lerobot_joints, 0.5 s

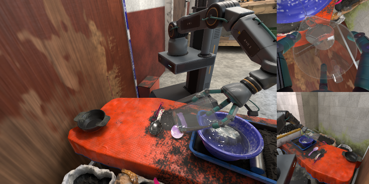R joints -88 70 53 -80 92 64, 279 618 657, 77 -18 -62, 63 39 67, 112, tips 0 -61 147, 56 34 147, -56 35 148. Torso joints 296. Camera 593 921 1024, -16 -83 -54, -96 26 -12
{"j1.pos": -87.6, "j2.pos": 70.4, "j3.pos": 53.4, "j4.pos": -79.8, "j5.pos": 92.1, "j6.pos": 64.1, "grip.pos": 79, "thumb_x.pos": 0.0, "thumb_y.pos": -60.6, "thumb_z.pos": 147.4, "index_x.pos": 56.0, "index_y.pos": 34.5, "index_z.pos": 147.0, "middle_x.pos": -55.6, "middle_y.pos": 35.1, "middle_z.pos": 147.5, "t1.pos": 296.2}

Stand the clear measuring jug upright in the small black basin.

{"j1.pos": -84.8, "j2.pos": 64.9, "j3.pos": 59.5, "j4.pos": -70.0, "j5.pos": 81.9, "j6.pos": 65.9, "grip.pos": 68, "thumb_x.pos": 2.0, "thumb_y.pos": -44.3, "thumb_z.pos": 147.3, "index_x.pos": 12.2, "index_y.pos": 14.3, "index_z.pos": 142.0, "middle_x.pos": -19.5, "middle_y.pos": 24.2, "middle_z.pos": 144.5, "t1.pos": 296.4}
